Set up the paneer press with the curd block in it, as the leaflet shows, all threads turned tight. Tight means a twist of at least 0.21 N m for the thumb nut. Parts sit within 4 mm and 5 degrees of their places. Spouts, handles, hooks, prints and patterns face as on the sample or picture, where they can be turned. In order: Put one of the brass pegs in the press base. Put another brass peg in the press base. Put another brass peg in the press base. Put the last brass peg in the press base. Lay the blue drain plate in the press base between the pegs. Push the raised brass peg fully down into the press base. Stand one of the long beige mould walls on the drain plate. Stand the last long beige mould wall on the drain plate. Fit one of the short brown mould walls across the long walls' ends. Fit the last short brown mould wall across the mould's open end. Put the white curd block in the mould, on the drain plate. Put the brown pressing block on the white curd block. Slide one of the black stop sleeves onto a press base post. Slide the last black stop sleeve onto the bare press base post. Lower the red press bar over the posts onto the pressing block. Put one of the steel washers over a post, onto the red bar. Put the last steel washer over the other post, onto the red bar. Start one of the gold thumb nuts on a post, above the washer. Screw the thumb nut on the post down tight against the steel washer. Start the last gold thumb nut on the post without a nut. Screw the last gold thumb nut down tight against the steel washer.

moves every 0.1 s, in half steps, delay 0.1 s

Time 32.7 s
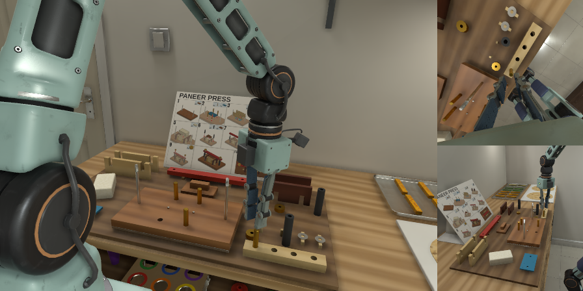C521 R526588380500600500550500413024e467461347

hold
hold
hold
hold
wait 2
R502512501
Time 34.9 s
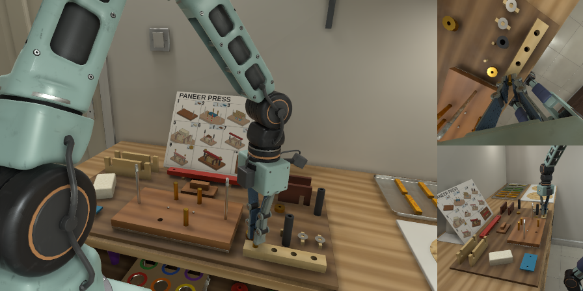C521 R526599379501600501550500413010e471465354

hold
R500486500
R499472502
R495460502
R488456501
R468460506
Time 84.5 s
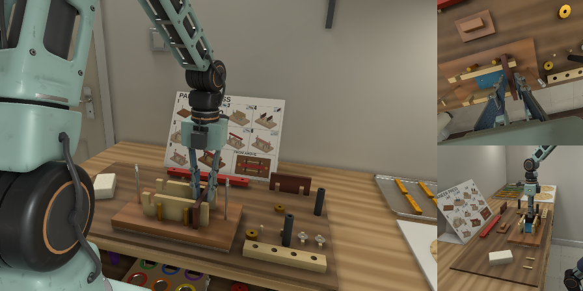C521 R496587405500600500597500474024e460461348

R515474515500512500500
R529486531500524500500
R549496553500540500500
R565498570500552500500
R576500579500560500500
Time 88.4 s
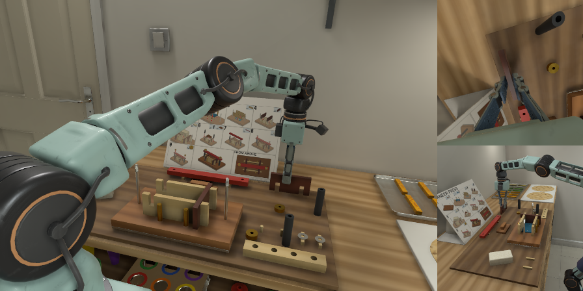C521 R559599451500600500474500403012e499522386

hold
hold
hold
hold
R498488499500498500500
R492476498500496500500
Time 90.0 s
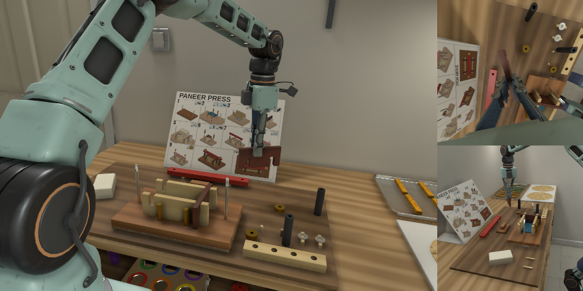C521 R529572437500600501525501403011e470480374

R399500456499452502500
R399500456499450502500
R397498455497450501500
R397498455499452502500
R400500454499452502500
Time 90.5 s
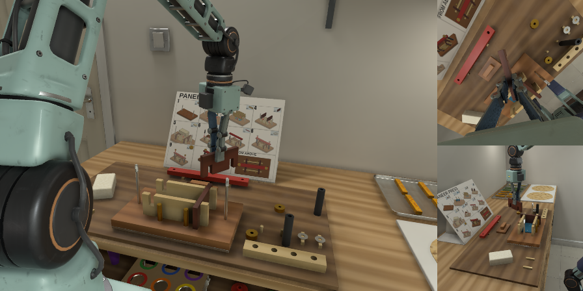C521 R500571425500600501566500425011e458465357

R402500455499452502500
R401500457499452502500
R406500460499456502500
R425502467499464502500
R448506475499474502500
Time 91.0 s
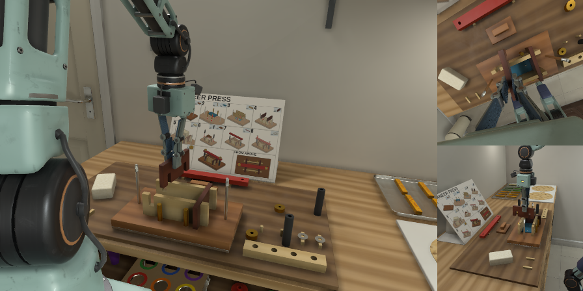C521 R473571413500600501592501462011e452457339

R471512487499486502500
R488514496
hold
R500502500500500500500
hold
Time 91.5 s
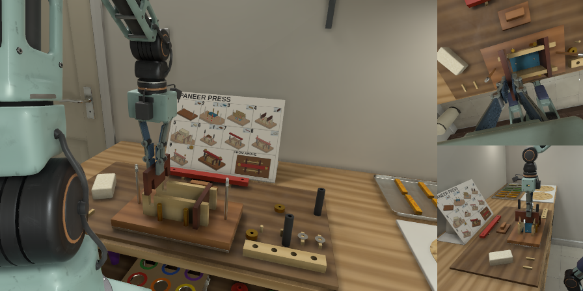C521 R465574410499600500597501474011e451456337

hold
hold
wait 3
R500508500
R500516500
R500526500
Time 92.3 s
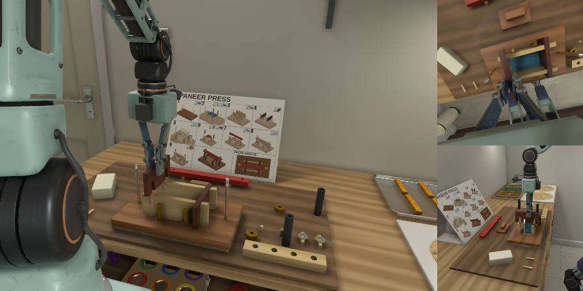C521 R465575410499600501597501474011e451456337

R500532500
R500532500501500498500
R500524500
R498512499
hold
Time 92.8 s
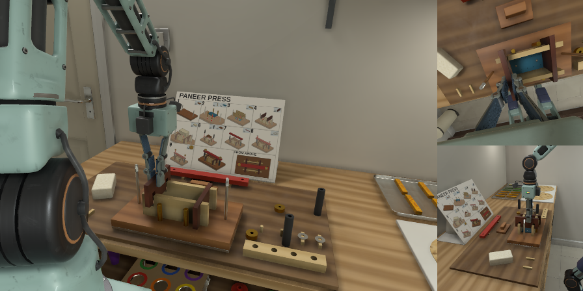C521 R465582410500600501597500474011e451458342

hold
R500500500
R500504500
R500508500
R500510500
R500510500
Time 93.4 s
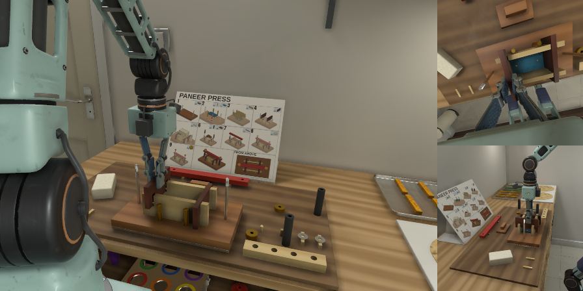C521 R465584410500600501597500474011e450458343

R500510500
R501510498
R500510500
R500510500
R500510500
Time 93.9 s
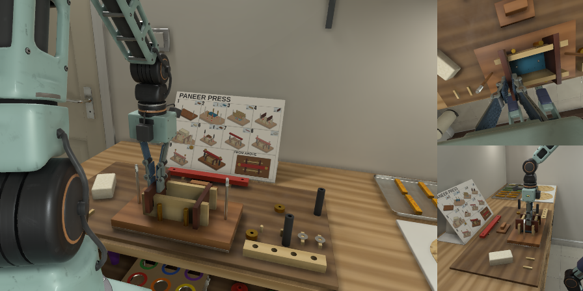C521 R465586410500600501597500474011e450459344

R500510500
R500510500
R502510501
R502510501
R500510500
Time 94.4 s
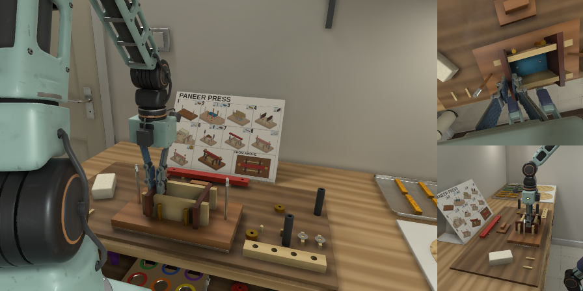C521 R465589410500600501597500474011e450459346

R500510500
R500508500
R500504500
hold
R500500500
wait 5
R500498500500500500513
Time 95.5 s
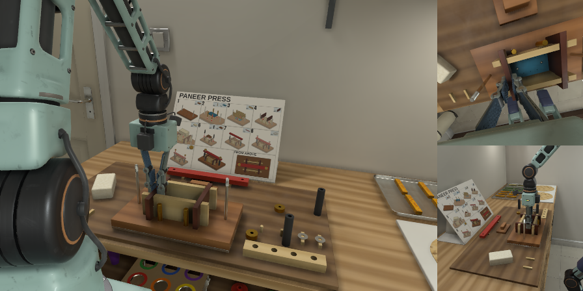C521 R465591410500600501597500474011e450460348

hold
hold
hold
hold
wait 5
R500486500
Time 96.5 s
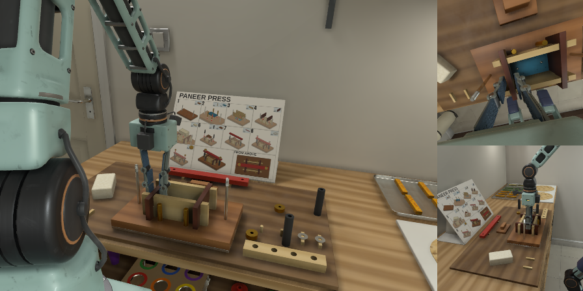C521 R465591410500600501597500474024e450460348

R500472500
R501456498
R500446500
R500440500
R500442500500500500540
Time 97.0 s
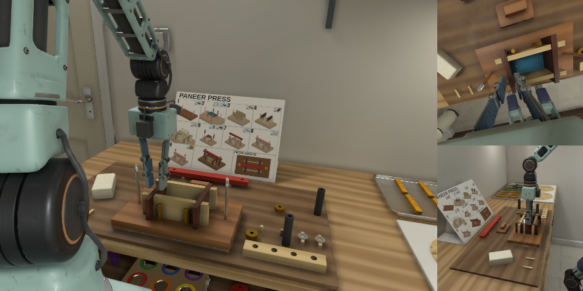C521 R465582410500600501597500474024e451458342

R493450505500504500540
R483458511498510499540
R463466528498524499540
R441476543500538500540
R423488556500548500540
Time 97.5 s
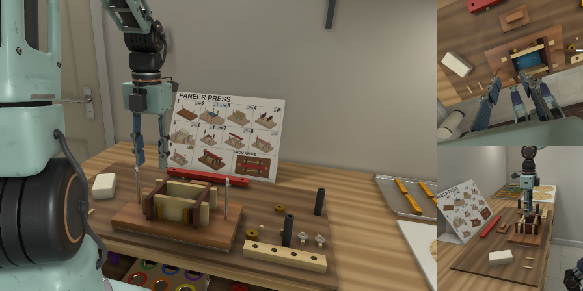C521 R461569412500600501594500465058e450456336

R413496563500556500540
R411504566500558500530
R415512563502556501500
R418532561502554501500
R425552556502548501500
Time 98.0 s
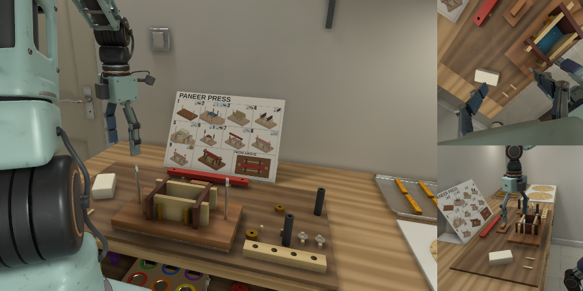C521 R438568429501600500565500424116e441461349

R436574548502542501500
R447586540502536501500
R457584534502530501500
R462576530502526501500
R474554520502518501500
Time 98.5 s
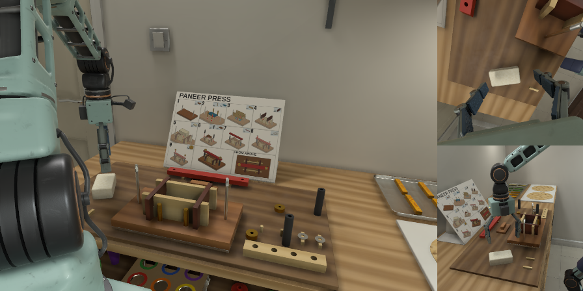C521 R421588442501600500532499405116e429474366

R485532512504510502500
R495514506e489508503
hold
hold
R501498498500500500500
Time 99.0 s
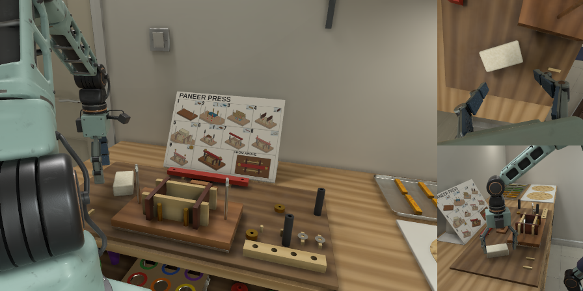C521 R417596445500600501523501403116e424480370

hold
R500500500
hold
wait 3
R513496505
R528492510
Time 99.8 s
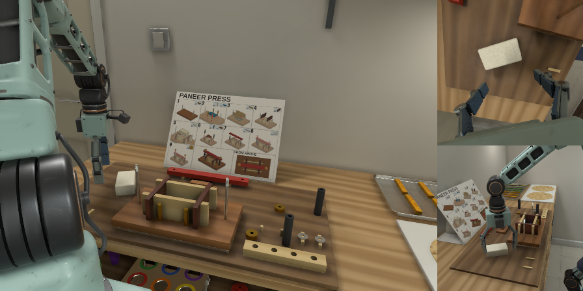C521 R417596445500600501523501403116e424480370

R551494520
R566500526
R556506523
R535508514
R515504506500498500500
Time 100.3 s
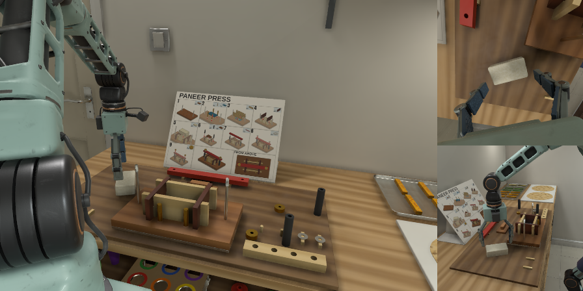C521 R430595450500600501523501403116e430481373

hold
R500500500
R500500500
hold
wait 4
R500512500
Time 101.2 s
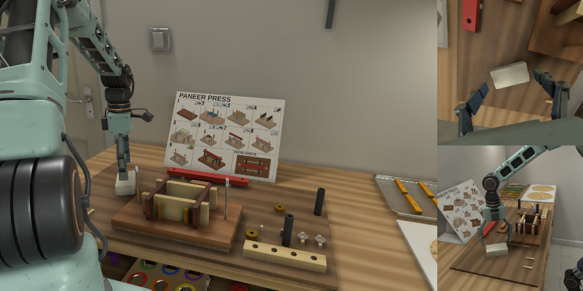C521 R432596451500600501523501403116e431481374

R498526499
R498532499
R500526500
R500514500
R500506500
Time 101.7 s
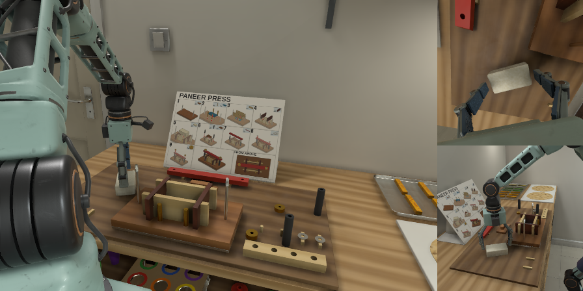C521 R432602450500600501523500403116e431484376

hold
R500500500500500500468
hold
hold
hold
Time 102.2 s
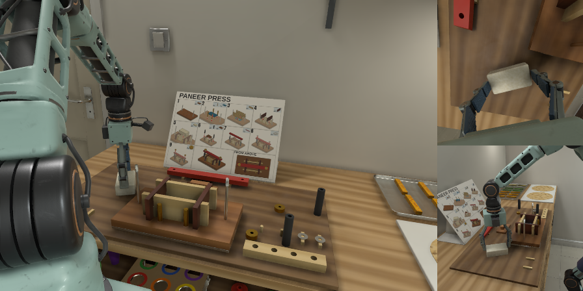C521 R432602451500600501523501403102e431484377

hold
hold
hold
hold
hold
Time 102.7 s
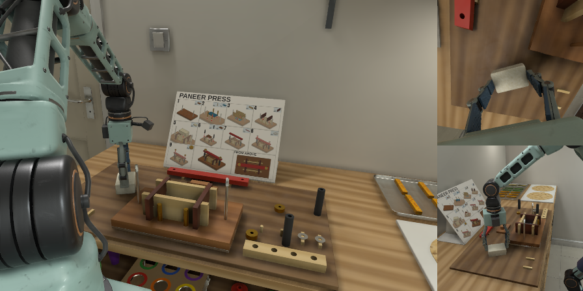C521 R432602451500600501523501403086e431484377

R500492500
R504478497500498500500
R515458488500490500500
R529444475500482500500
R542428463500474500500
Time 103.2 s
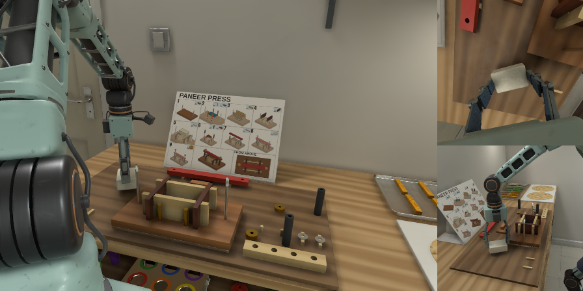C521 R434596449500600501528500404085e432481374

R549416458500468500500
R557418451500464500500
R563430445500460500500
R571452438498454499500
R579472431498450499500
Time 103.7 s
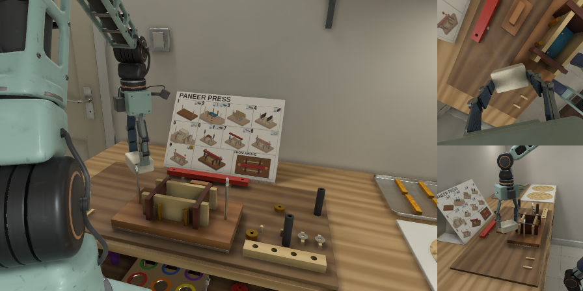C521 R449576435500600502559501419085e442466358

R583488428497448501500
R584494427497448501500
R582498430498448499500
R578500433499450497500
R565502446498460499500
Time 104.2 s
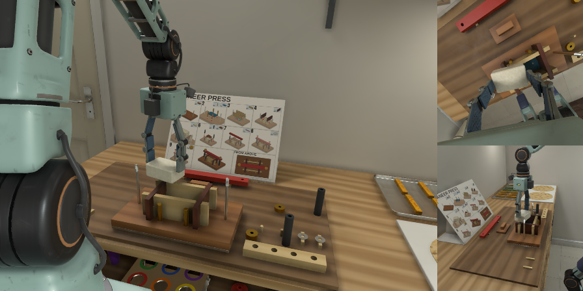C521 R472574416500600501590500456085e453458344

R546506461498472499500
R525512479498484499500
R508512493
R500508500
R500502500
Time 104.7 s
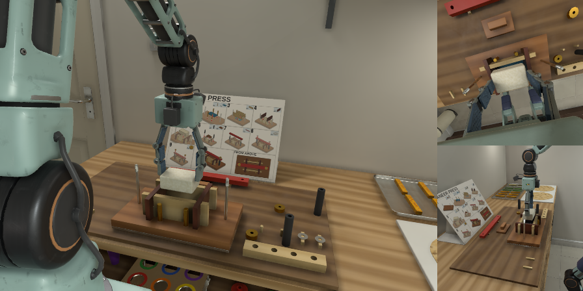C521 R481577409500600500596500474085e456457340

hold
hold
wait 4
R498500499505498498500
R499500497510498498500
R498498495511498497500
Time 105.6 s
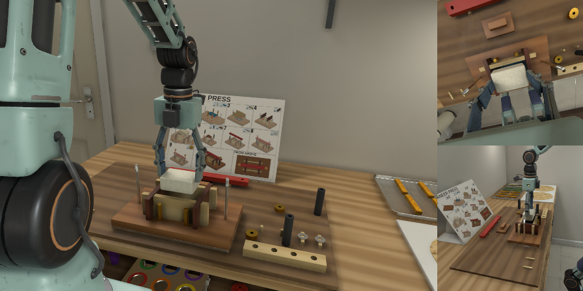C521 R481577408501600503597499474085e456457339

R500500496508500497500
R499500497505500498500
hold
hold
hold
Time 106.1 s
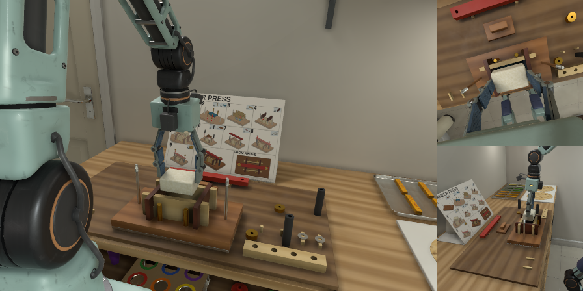C521 R480577408503600508597499475085e455456335

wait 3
R500500500
R500502500
R498506499
R498508499
R500508500
R500508500
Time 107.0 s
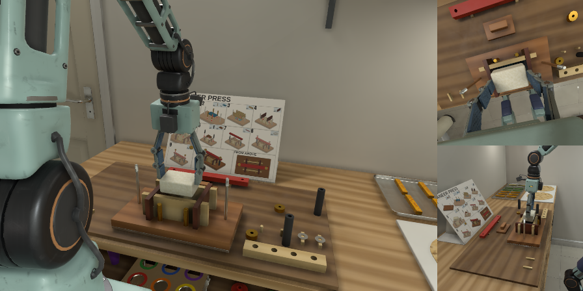C521 R480578408503600508597499475085e455456335

R500510500
R500510500
R500508500
R500508500
R500508500
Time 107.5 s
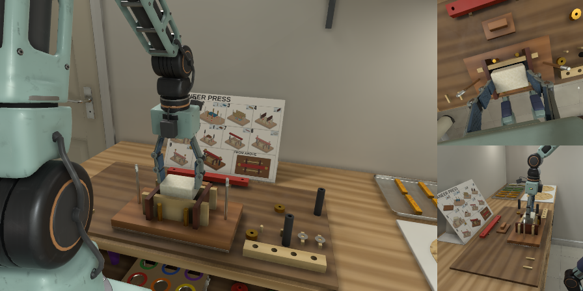C521 R480581408503600508597499475085e456456337

R500510500
R500510500
R501508498
R501508498
R500508500
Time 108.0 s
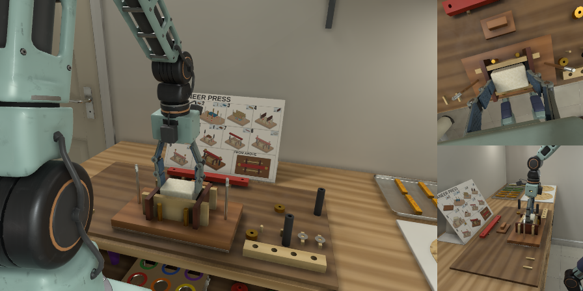C521 R480584408503600508597499475085e456457339

R500506500
R500502500
hold
hold
R500500500500500500511
hold
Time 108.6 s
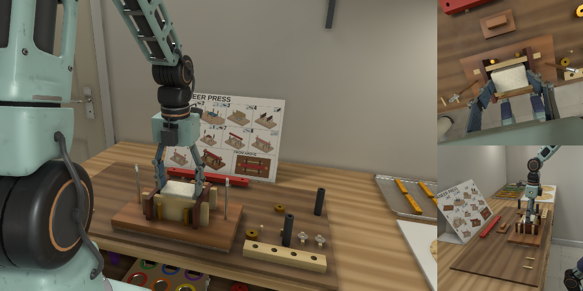C521 R480586408503600508597499475085e456457340

hold
hold
hold
hold
R500490500500500500460
R501478503500496500460
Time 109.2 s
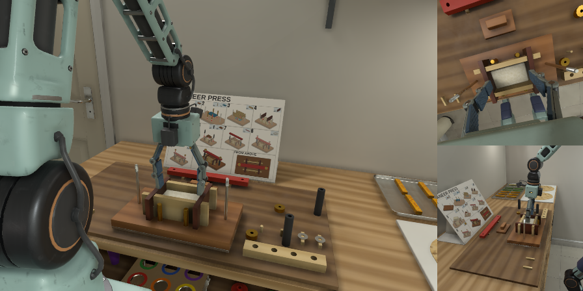C521 R480586408503600508597499475096e456457340

R503472515498484499460
R508474527496468498460
R511480544496450498463
R514484555497438496500
R516492560497432496500
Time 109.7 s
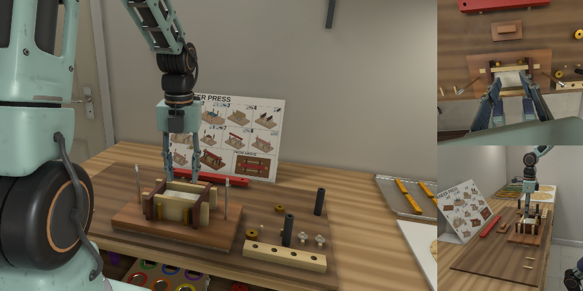C521 R482579413502600507600498498043e457458342

R517498563496428498500
R517504561495428497500
R517510563496426498500
R515524562498428499500
R515542562498428499500
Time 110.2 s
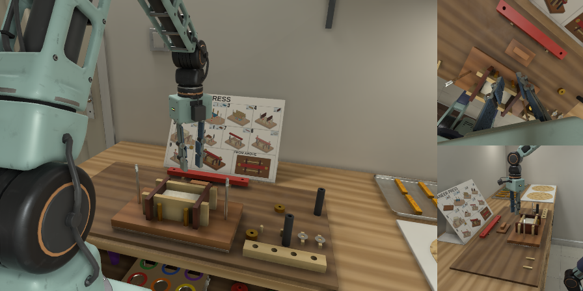C521 R486579430501600503579497561034e463465356

R515560558498432499500
R513566552498438499500e525552560
R509552539498454499500
R505532525500472500500
R503514511502488501500
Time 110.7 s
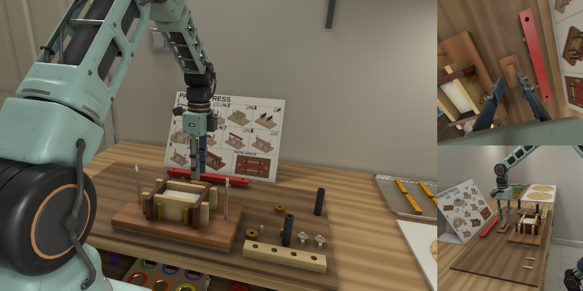C521 R490593445501600500532500595034e470478372

hold
hold
hold
hold
hold
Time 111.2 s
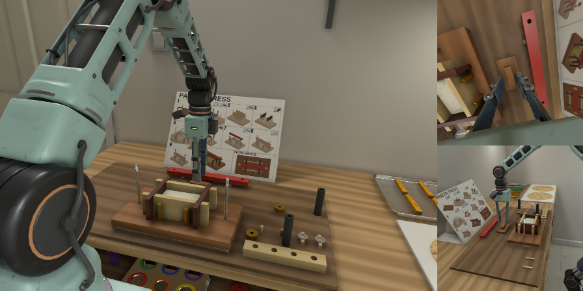C521 R490595446500600501526499596034e471479373

R501516498500502500500
R501532498500504500500
R500538500
R500532500
R500518500
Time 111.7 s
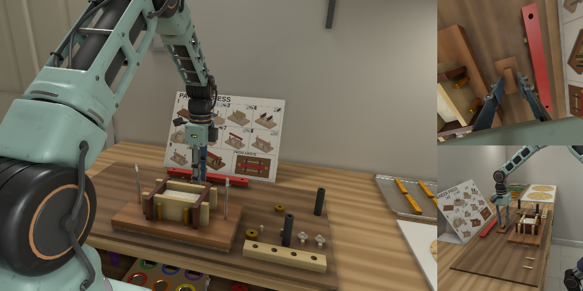C521 R491602446500600500528499596034e472482375

hold
R500500500
R500500500501500498466
hold
R498500499500500500500
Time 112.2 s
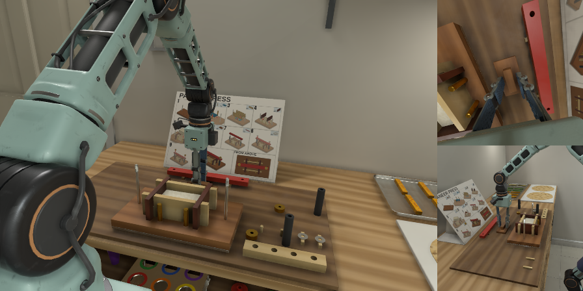C521 R491603446501600501528499596031e472483376

hold
R500500500
hold
hold
hold
R499488497
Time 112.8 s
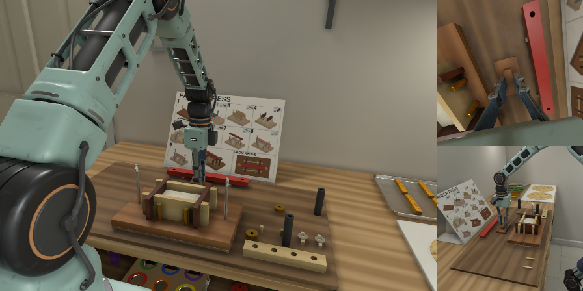C521 R490603446501600501528499596019e472482376

R498472495
R496448482
R492430469
R488414458
R487410448
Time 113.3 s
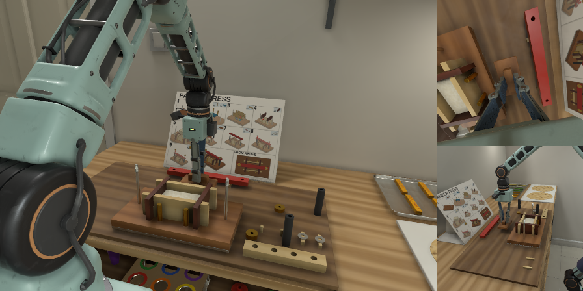C521 R489593442501600501528499596019e470476369

R483422430497498501500
R478444414
R474470403
R474490403499498502500
R479502419
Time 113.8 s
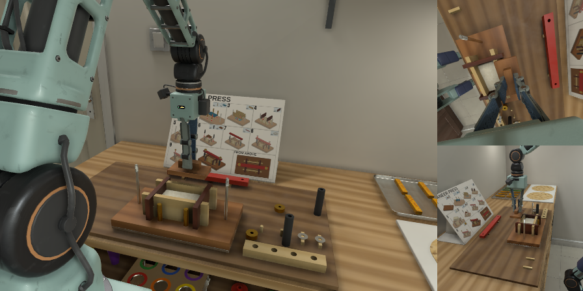C521 R484575422501600501527498596019e464461348

R485506442
R491512470
R497514489
hold
R500502500
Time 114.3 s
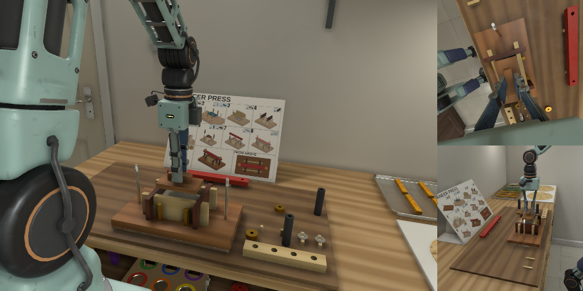C521 R480578408500600501527499596019e461457338

R500500500
hold
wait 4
R500502500
R502506501498498499500
R502510501
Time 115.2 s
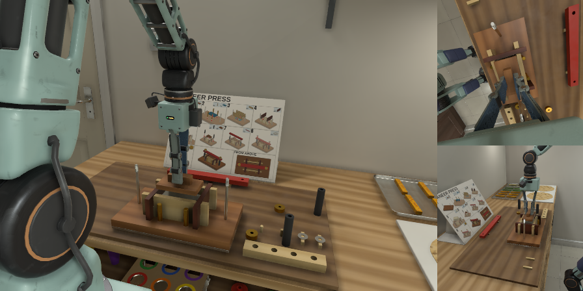C521 R481578408500600501526499596019e462457339

R502512501500498500500
R500510500
R500510500
R500510500
R500510500
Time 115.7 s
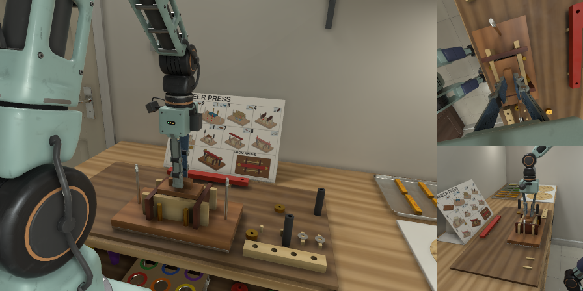C521 R481581409500600500525500597019e462458341

R500510500
R500510500
R500510500
R498510499
R500510500
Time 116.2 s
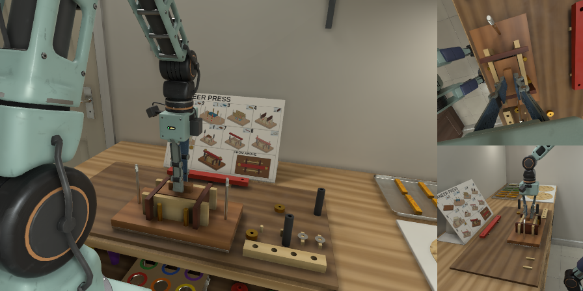C521 R481584409500600500525500597019e463459343

R500506500
hold
hold
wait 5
R500500500500500500513
hold
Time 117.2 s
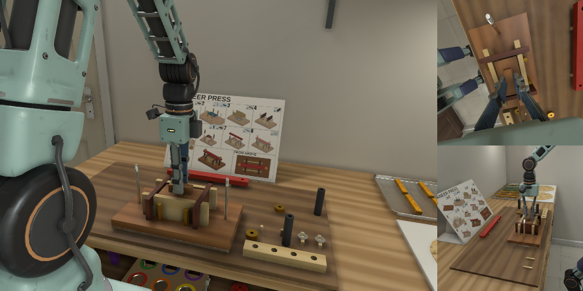C521 R481585409501600500525499597019e463459343

R500498500
hold
hold
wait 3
R500486500
R501472498
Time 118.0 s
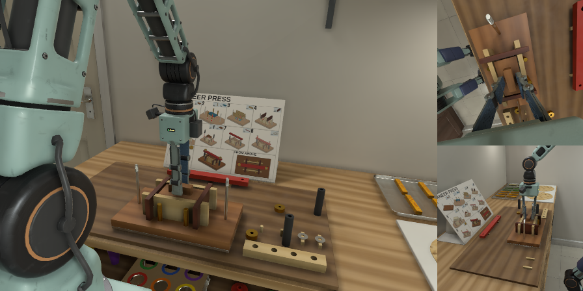C521 R481585409501600500525499597032e463459343

R505464494
R516462486
R536466469
R558474449
R575486435
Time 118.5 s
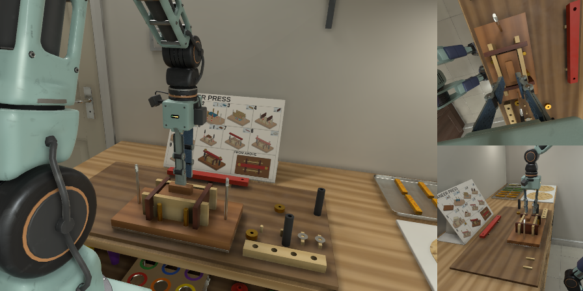C521 R485576405501600501525499597032e462456336

R586494432
R593498438
R600500448
R605502465
R610502481
